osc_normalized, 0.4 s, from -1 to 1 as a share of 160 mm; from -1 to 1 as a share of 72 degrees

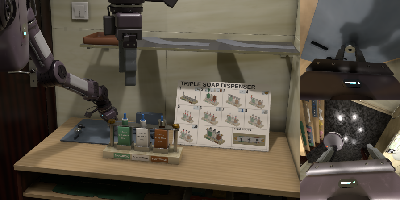R 390 -469 538, 0 0 -100, 0 -100 0, 110. L 437 578 25, 33 11 -94, -32 95 0, 32. Base. Camera 304 -1304 721, 15 95 -28, 99 -16 1

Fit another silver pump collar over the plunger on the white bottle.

[0.001, 0.003, 0.001, 0.000, 0.000, 0.000, -1.00, 0.130, -0.202, 0.298, 0.000, 0.002, 0.020, 0.49, 0.000, 0.000, 0.000]
